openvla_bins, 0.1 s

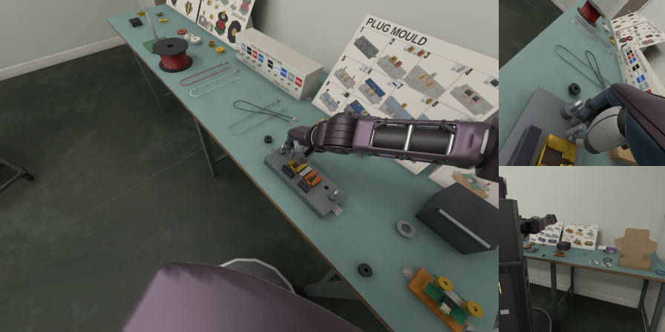R 127 -40 557, 0 51 86, -41 -78 47, 5, tips 13 32 104, 20 48 106, 5 50 105, -9 36 47, -18 35 43. Base. Camera 498, 0 -55 -83

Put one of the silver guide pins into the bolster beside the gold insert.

128 128 128 128 128 128 35 128 126 128 128 130 128 128 130 128 128 128 128 128 128 128 128 128 128
